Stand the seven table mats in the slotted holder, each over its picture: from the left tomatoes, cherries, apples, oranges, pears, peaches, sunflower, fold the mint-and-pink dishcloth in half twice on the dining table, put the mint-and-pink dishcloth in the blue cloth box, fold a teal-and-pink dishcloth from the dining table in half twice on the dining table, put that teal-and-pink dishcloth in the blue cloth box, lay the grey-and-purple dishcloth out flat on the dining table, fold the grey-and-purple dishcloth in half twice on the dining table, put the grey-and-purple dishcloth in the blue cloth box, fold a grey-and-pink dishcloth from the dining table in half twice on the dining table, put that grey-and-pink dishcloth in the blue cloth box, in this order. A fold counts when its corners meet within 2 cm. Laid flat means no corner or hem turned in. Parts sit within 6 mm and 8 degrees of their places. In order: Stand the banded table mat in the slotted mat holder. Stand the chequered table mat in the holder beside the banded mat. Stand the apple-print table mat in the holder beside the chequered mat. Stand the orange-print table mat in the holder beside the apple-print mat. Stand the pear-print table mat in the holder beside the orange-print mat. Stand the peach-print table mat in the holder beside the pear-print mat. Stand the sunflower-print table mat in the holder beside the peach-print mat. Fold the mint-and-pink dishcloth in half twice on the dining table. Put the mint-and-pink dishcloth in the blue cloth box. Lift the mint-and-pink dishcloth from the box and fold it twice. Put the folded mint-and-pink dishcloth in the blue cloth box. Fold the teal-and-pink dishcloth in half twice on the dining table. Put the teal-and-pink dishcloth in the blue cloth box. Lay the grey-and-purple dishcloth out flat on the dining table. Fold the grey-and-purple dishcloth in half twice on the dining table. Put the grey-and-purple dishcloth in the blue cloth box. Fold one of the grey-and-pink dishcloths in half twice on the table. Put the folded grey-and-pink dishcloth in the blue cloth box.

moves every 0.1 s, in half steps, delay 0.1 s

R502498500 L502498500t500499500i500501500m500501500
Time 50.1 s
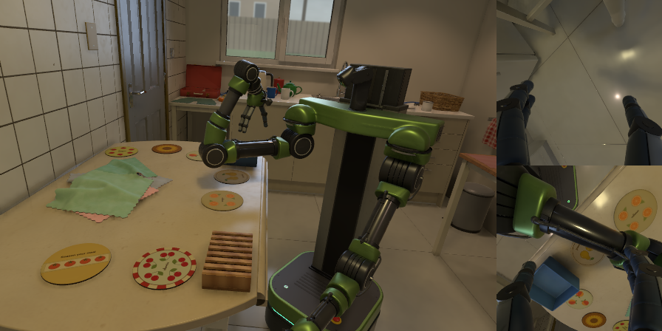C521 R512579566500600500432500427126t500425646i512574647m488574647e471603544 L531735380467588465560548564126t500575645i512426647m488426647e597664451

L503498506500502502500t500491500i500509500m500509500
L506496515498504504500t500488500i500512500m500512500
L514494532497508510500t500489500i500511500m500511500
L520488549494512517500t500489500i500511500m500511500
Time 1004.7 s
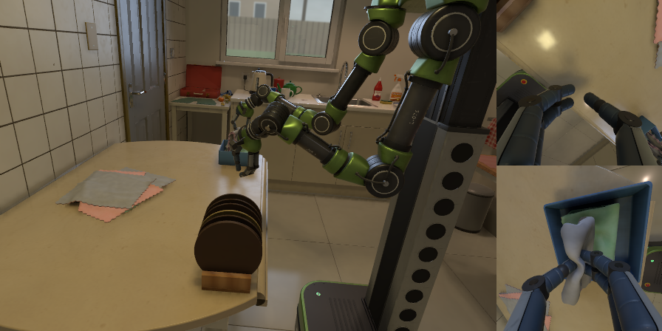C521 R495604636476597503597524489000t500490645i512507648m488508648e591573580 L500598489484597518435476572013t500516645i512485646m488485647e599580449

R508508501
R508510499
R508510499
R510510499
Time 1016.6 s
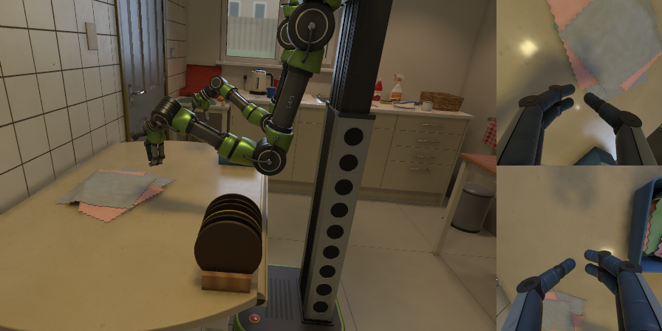C521 R440600626481598499598519499010t500487644i512515645m488514646e537580590 L417602506483596521439473574013t500516645i512485646m488485647e521579475

R481514373499474506500t500511495i500491497m500491497 L463518459502506504500
R481514373499476506500t500497502i500500501m500501501 L463518459503506504500
R481514373499476508500m500504502 L463518457504506502500
R481514373497476508500t500491504 L461518457504504502500
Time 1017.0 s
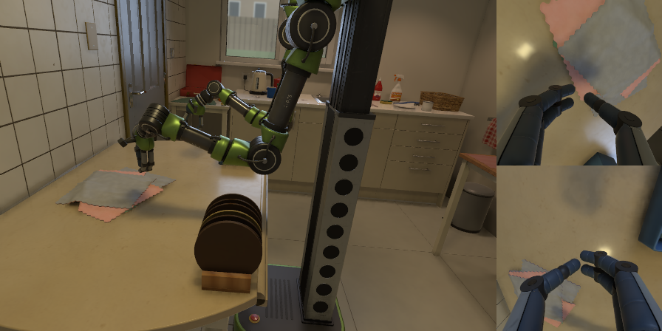C521 R436602607479598497597521512007t500488644i512512646m488512646e542581586 L411605500482596523441470575013t500516645i512485646m488485647e516578474

R481514373497474508500 L461518457502504502500
R479514373497476508500 L461518459502504502500
R479516375497476508500 L463520459502506502500
R478516381495478505500 L460520461503506504500
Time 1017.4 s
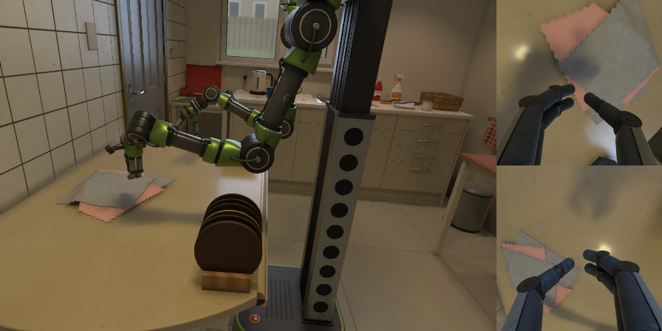C521 R432604585475597493593526526013t500484645i512514646m488515647e544581584 L404609493482595525444469577013t500516645i512485646m488485647e509576471

R479516389495480505500 L460522463503506504500
R478514397493482505500 L460522467503504504500
R478514401494484503500 L461524471504504502500
R475514404494484503500 L466524480504504502500
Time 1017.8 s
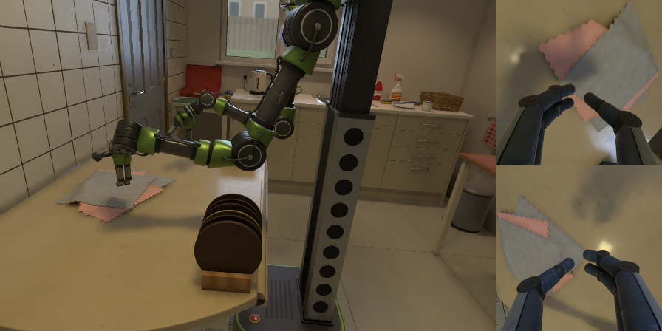C521 R428607567474596488589529535013t500484645i512514646m488515647e542581584 L397613487481594528447466578013t500516645i512485646m488485647e503573469

R475514404494484503500 L467522486504504502500
R475516404494486503500 L471522492502504502500
R475516406492486503500 L472522495502504502500
R473516406492486503500 L474522499502502504500
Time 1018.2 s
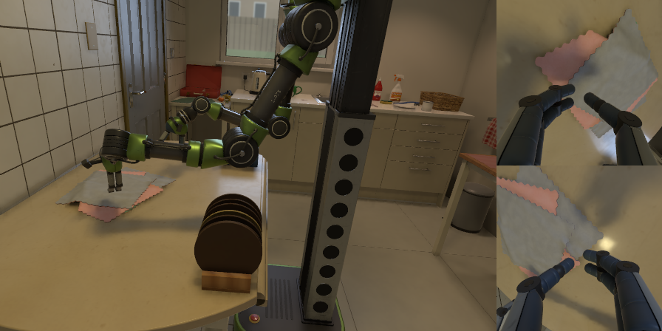C521 R423611548474595482585531542013t500484646i512514646m488515647e536580582 L390618485481593531450464578013t500516645i512485646m488485647e496570467

R473516406492486503500 L474524499503502504500
R475516406492486503500 L473524503504502502500
R475514406494486503500 L475524503504502502500
R473514406494486503500 L475524505502504502500
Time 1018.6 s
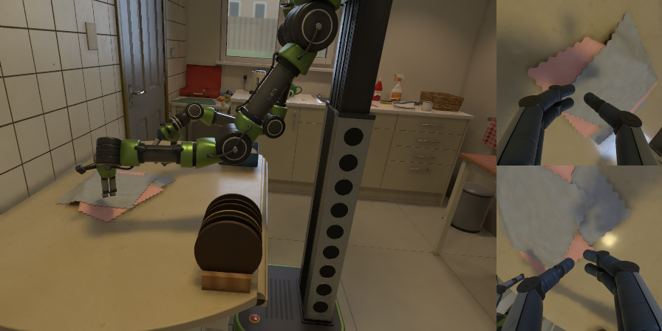C521 R418614531474594476581534548013t500484646i512514646m488515647e529579579 L386622486480592533451461578013t500516645i512485646m488485647e491567466

R473514406494486503500 L477524505502504502500
R473516406492486503500 L475522505502502502500
R475516406492488503500 L479520504504502502500
R475514406492488503500 L486514502
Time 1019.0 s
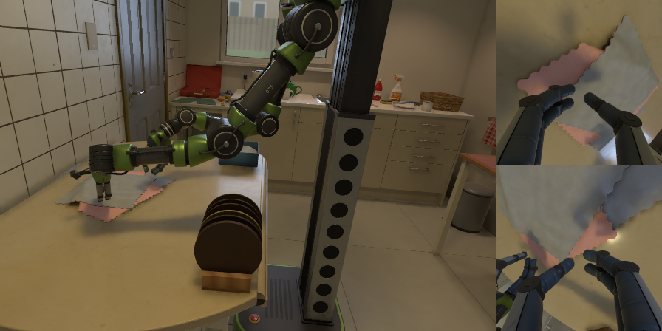C521 R413616517475592471577537552013t500484646i512514646m488515647e521577574 L382626486480592534453460578013t500516645i512485646m488485647e485563466

R475514406492486503500 L492508501
R473516406492486503500
R475518410492486503500
R479518425494488503500
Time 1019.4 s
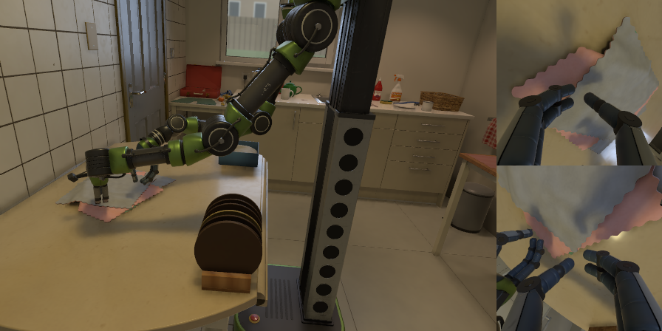C521 R408619500477591465572541557013t500484646i512514646m488515647e512573567 L380628486479591535453459578013t500516645i512485646m488485647e483562465

R483520443494490501500
R485522460
R486522468496494502500
R487522472496494502500
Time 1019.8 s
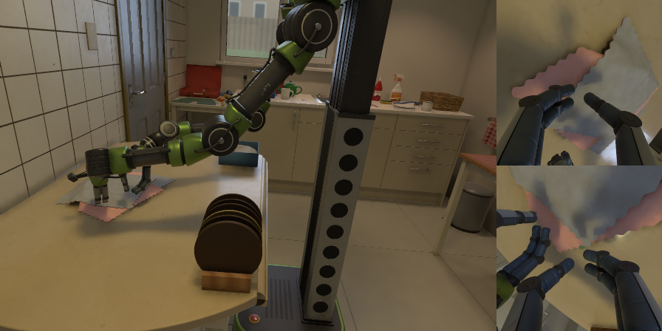C521 R405623491478589461569542559013t500484646i512514646m488515647e506569562 L380628486479591535453459578013t500516645i512485646m488485647e483562465

R491520477496494500500
R492516485496496500500
R495510491
hold
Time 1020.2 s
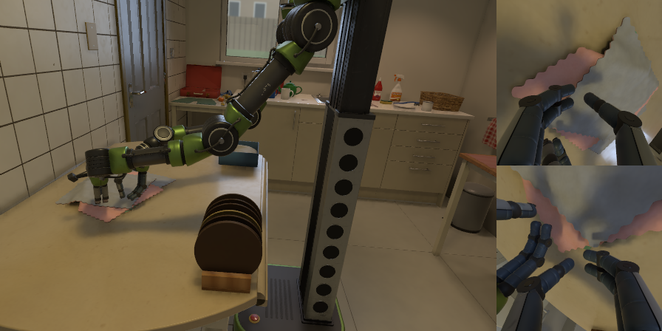C521 R403627488479589459567544560013t500484646i512514646m488515647e502566560 L380628486479591535453459578013t500516645i512485646m488485647e484562465

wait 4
L502496502
R504496502 L502496504
hold
hold
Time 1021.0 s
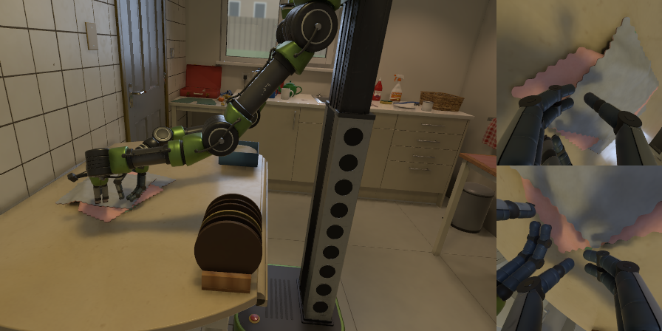C521 R403627488479589459567544560013t500484646i512514646m488515647e502566560 L380628486479591535453459578013t500516645i512485646m488485647e483562465

hold
R502500502 L502502502
R502506502 L502506500
R502514500 L502514500
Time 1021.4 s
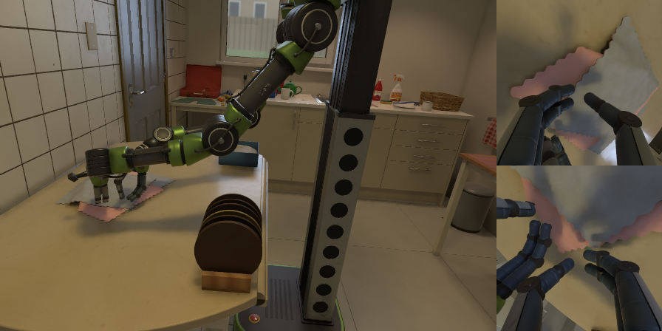C521 R403627488479589459567544560013t500484646i512514646m488515647e501565560 L380628487479591535453459578013t500516645i512485646m488485647e483562465

R502520500 L504522500
R502524498 L504526502
R502526498 L504528502
R502520500 L502522502
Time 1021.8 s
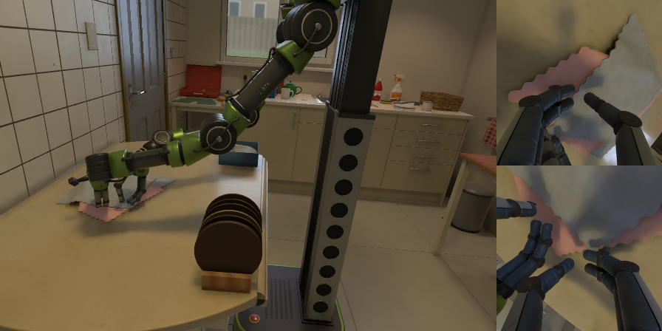C521 R403632487479589458567544560013t500484646i512514646m488515647e500564559 L380633487479591535453459578013t500516645i512485646m488485647e482560465

R504514500 L502516502
R504508502 L502510502
R504506502 L504508502
R502506502 L504508500
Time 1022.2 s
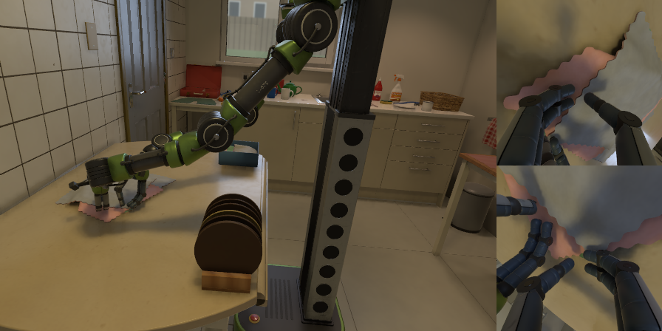C521 R403634487479589459567544560013t500484646i512514646m488515647e499564559 L380635487479591535453459578013t500516645i512485646m488485647e480559465

R502504502 L504508500
R502502502 L502506500
R504502502 L502504502
hold
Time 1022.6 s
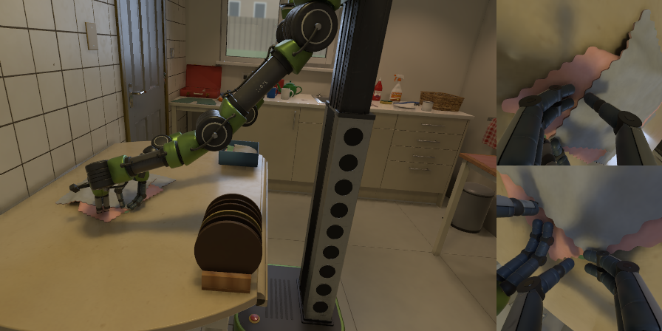C521 R403635487479589458567544560013t500484646i512514646m488515647e498563558 L380637487479591535453459578013t500516645i512486646m488486646e479558465

Ri500501500 L504500502m500499500
hold
R502498500 Li500499501
Lm500498501
hold
Li500498501
R504498502i500501501 Lm500497501
R506498503
R511498505i500502501
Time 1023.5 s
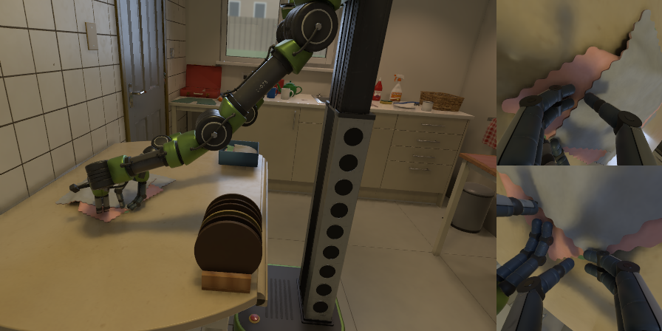C521 R403635487479589459567544560014t500484646i512515646m488515647e498563558 L380637487479591535453459578012t500516645i512486647m488486646e479558465

R515498506
R517498506 Lm500497501
R520500504 Li500498500
R520502504
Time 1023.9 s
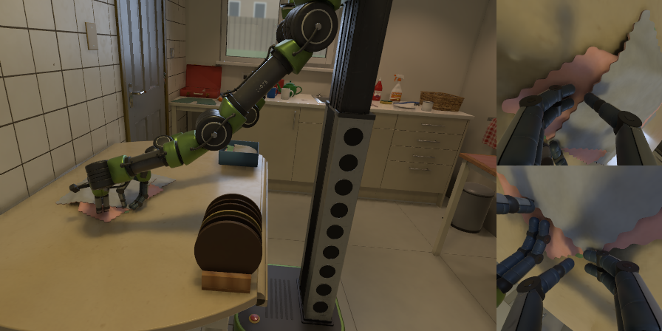C521 R405635488479589459567544560014t500484646i512515647m488515647e501565560 L380637487479591535453459578013t500516645i512486647m488486646e479558465

R520502504 Li500497500
R521502507 Li500497501m500496501
R521502507
R521500507
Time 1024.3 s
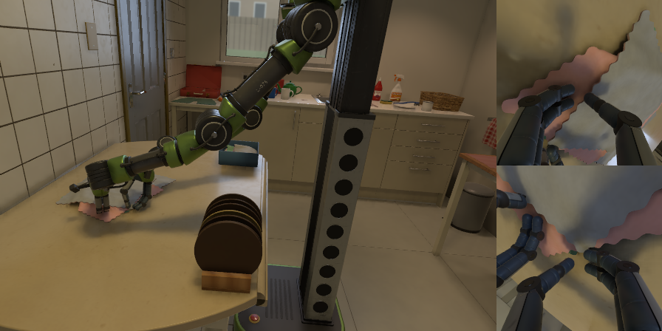C521 R408636489479589459567544560014t500484646i512516647m488515647e505568561 L380637487479591535453459578013t500516645i512485646m488485646e479558465

R523498507i500499500
R523498507
R521498507
R518500504
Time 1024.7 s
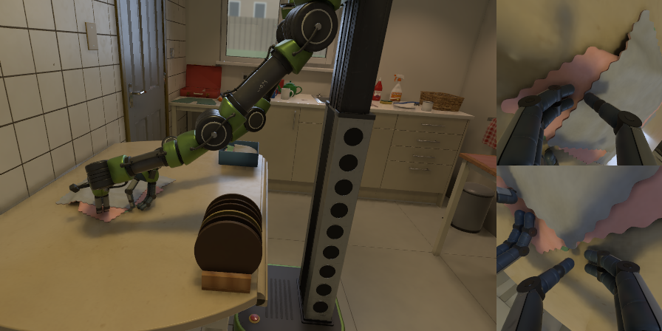C521 R412636490479589459567544560014t500484646i512515647m488515647e509570563 L380637487479591535453459578013t500516645i512485646m488485646e479558465

R514498504 Lm500497502
hold
hold
Li500498501
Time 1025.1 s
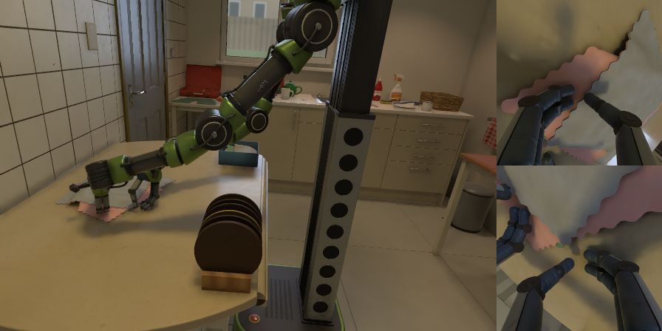C521 R413636490479589459567544560014t500484646i512515647m488515647e510571563 L380637487479591535453459578013t500516645i512485647m488485647e479558465

Lm500496501
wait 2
R500496502
R498490500500498498500
R494482499499498494500 L504502500i500499501
R488478499499498490500
R476480497499498490500 L504504502
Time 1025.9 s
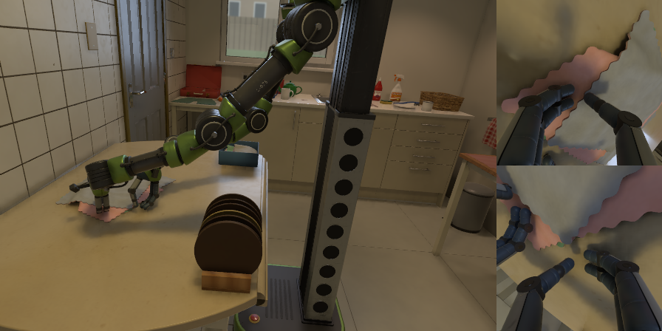C521 R413635490481589458567543560014t500484646i512515647m488515647e508570563 L380637487479591535453459578013t500516645i512485647m488485647e478558465

R464486496501498492500
R456492495501498494500
R454496494501498494500 Li500498501
R460500495499498494500
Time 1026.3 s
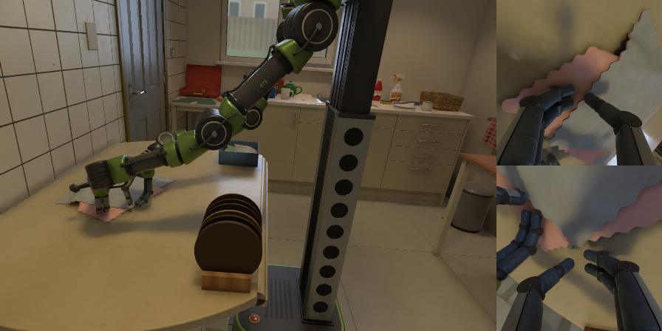C521 R407633489486590458569539561014t500484646i512515647m488515647e499564560 L380637487479591535453459578013t500516645i512486647m488486646e478557465

R470502496 Li500497501m500495501
R484508500
R494510501
R500510502 Lm500495502
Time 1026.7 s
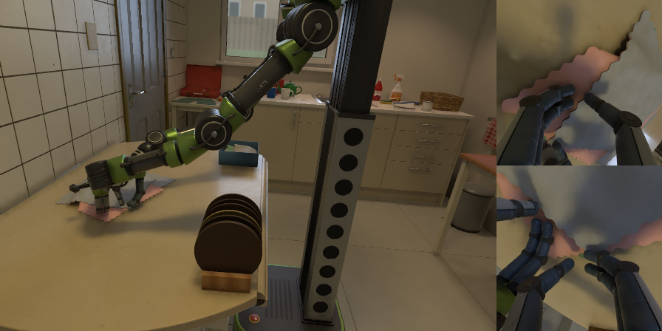C521 R402634488489590457569538562014t500484646i512515647m488515647e493559557 L380637487479591535453459578013t500516645i512486646m488485646e478558465

R502510502
R502506502
R502506502
Ri500501500 Lm500495502
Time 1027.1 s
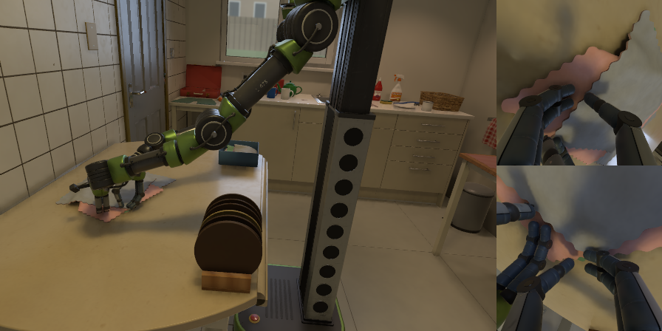C521 R401636488489590457569538562013t500484646i512514646m488515647e492558557 L380637487479591535453459578013t500516645i512485647m488485646e478557465

Li500497501
hold
Ri500503501
hold
R504500500i500504501 Li500497501
R506500501
R508500503i500504502
